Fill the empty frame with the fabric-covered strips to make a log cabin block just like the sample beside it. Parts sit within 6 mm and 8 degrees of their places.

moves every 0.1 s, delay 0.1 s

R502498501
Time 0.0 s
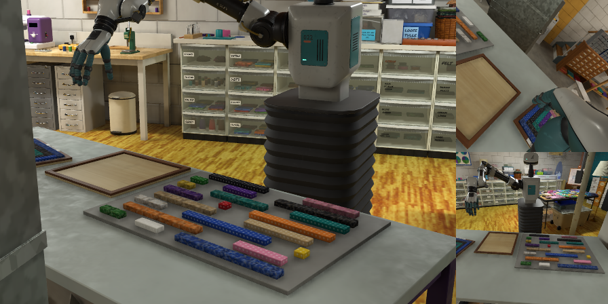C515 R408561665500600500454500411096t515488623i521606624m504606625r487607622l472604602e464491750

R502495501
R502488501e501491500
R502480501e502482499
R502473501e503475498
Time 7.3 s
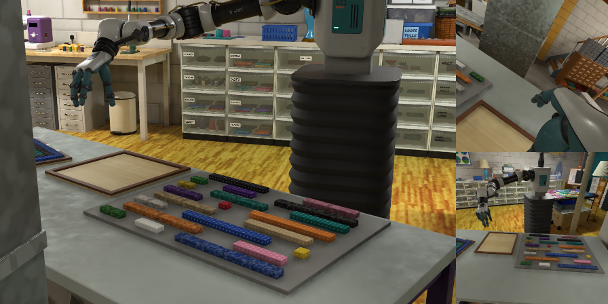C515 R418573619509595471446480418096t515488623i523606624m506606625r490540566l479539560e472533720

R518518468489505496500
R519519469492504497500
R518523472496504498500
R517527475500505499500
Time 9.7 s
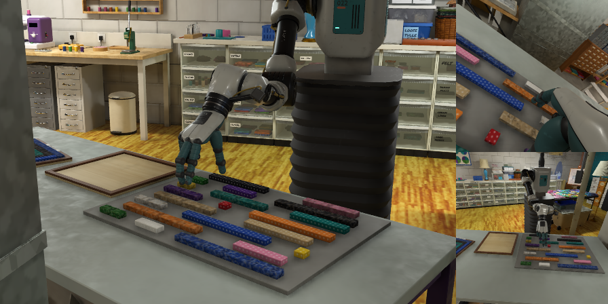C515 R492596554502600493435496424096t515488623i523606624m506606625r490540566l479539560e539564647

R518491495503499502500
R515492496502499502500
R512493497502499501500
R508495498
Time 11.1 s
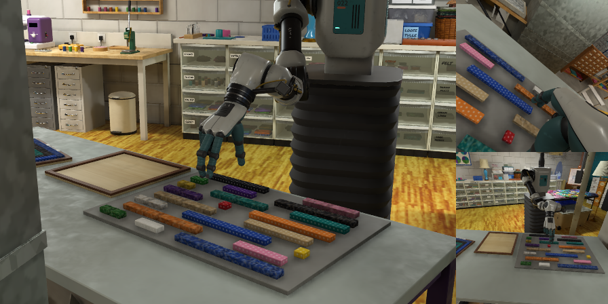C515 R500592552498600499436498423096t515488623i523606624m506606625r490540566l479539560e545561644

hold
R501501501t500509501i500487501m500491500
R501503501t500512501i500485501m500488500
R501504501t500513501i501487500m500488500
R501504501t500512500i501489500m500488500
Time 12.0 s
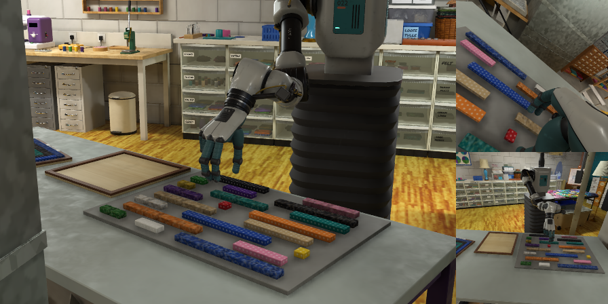C515 R500595552498600499436498423056t515511624i524580625m506584625r490540566l479539560e545562645

R502504501t500509500i500495500m500488500
R502504501t500509500i500495500m500495500
R501503500t500503500m500495500
R501504501t500503500
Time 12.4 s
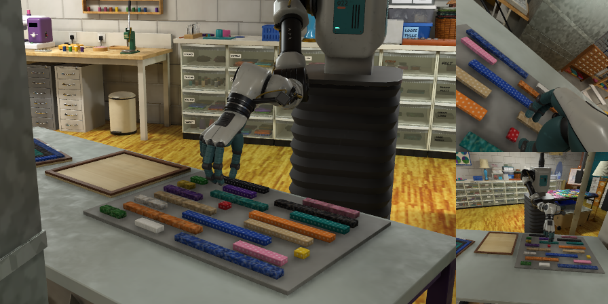C515 R500598552498600499436498423031t515524625i524569626m506570625r490540566l479539560e545563645

R501504501t500502499i500498499m500497499r500500499l500500499
R501504501t500508498i499496499m500496498r500500498l500500498
R501503501t500501500i500501500m501500500r500501500l500500499
R501504501i500502501m500501501r500500501
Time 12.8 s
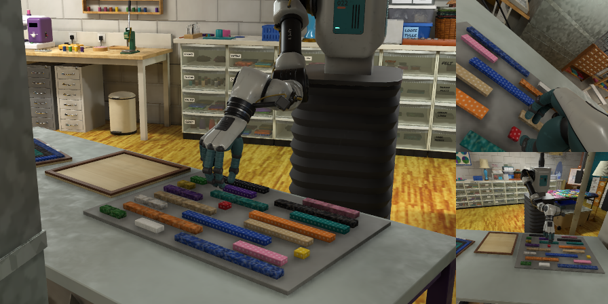C515 R500600552498600499436498423022t515529623i523565625m506566624r490540565l478539559e545563646

R501504500r500500501l500500501
R502504501
R502503501
R502503501
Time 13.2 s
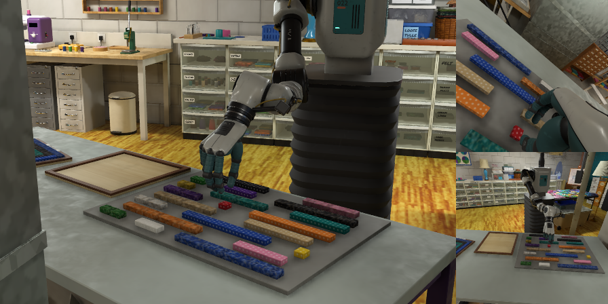C515 R500603552498600499436498423026t515526624i524568626m506567625r490540566l478539560e545564646

R501504500
R501504501
R501504501
R501504501
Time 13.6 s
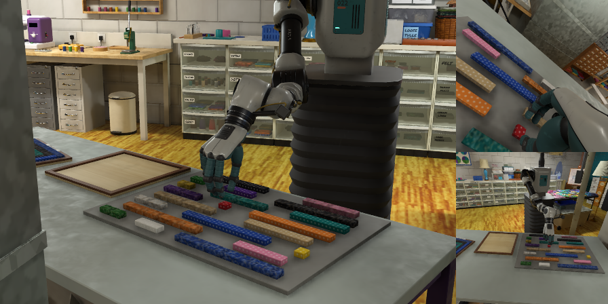C515 R500605552498600499436498423026t515526624i524568626m506567625r490540566l478539560e545564646

R501506501
R501507501
R501508501
R501507501
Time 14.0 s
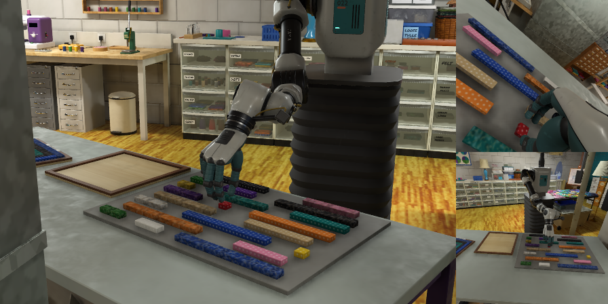C515 R500608552498600499436498423026t515526624i524568626m506567625r490540566l478539560e544564647

R501507500
R501508500
R501506500
R501503501
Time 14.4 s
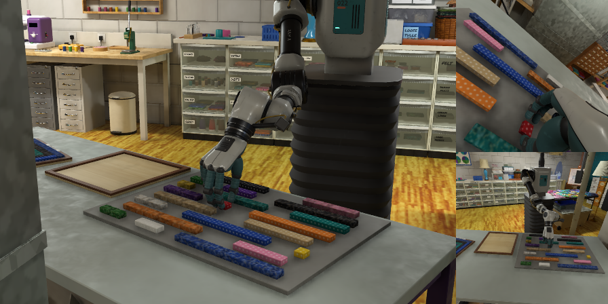C515 R500612552498600499436498423026t515526624i524568626m506567625r490540566l478539560e544564647

R501501501
hold
hold
R501499501t500505500i500494500m500496500
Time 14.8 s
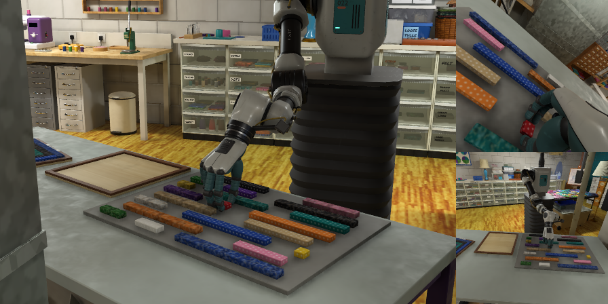C515 R500612552498600498436497423026t515526624i524568626m506567625r490540566l478539560e544564647

R501497501m500495500
Rt500505500i500493500
Rt500501500i500498499m501500500
Rt500505499i499497499m500499499r500500499l501500499
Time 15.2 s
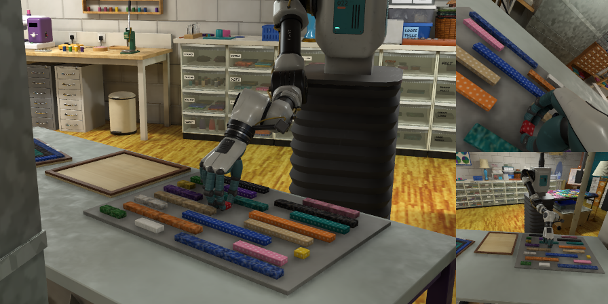C515 R500612552498600499436498423019t515529625i524563626m506563626r490540566l478539560e544564647

Rt501508498i499496499m500497499r500500497l501500497
hold
R501497501t501508498i500495499m500496499r500500497l501500497
R501494501r500500497l501500497
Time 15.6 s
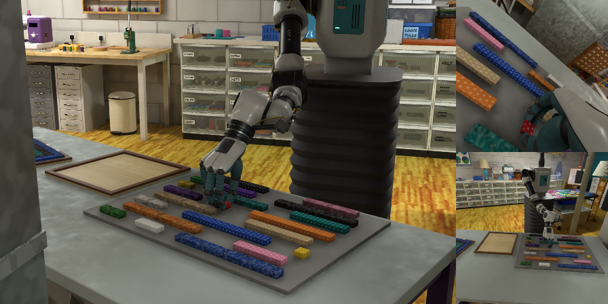C515 R500612552498600499436498423018t515530624i524563626m506563625r490540563l479539557e544564647

R501490501r500500497
R502486501r500500497l500501498
R500484501
R495485506
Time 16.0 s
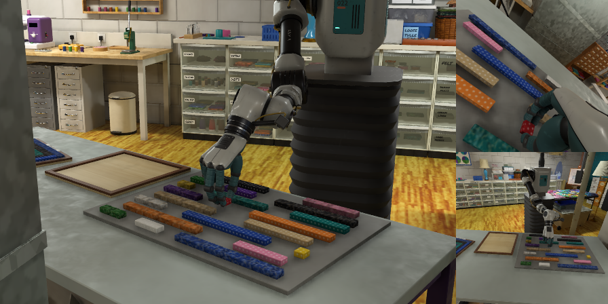C515 R500608552498600499436498423018t515530624i524562626m507563625r490540560l479540554e544564647

R488487512r500501498l500501499
R479491522
R471492530
R465494536t502508498r499501499l500501499
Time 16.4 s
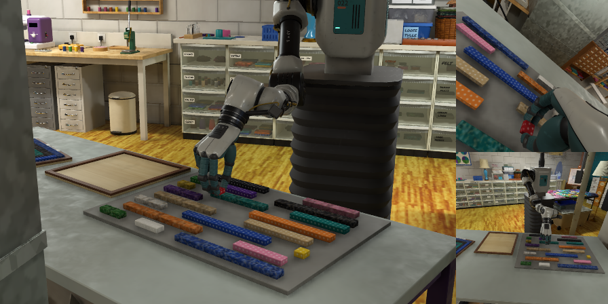C515 R493604558498600498436498423018t515530624i524562626m507563625r490541558l479541553e540569652

R461495539
R460497541
R460498541
R460498540
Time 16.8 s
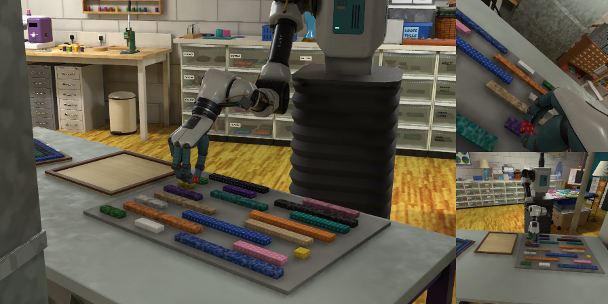C515 R479603572498600498436498423018t516530624i524562626m507563625r490541557l478542552e531573661

R460498540500501500500
R460498540
R460498540
R460498540
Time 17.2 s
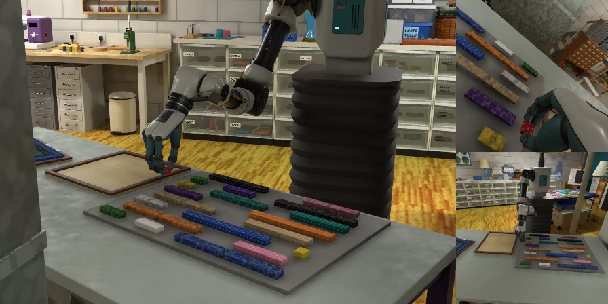C515 R459603591498600498436498423018t516530624i524562626m507563625r490541557l478542552e512575680

R459498541
R460499541
R461501540
R465504535
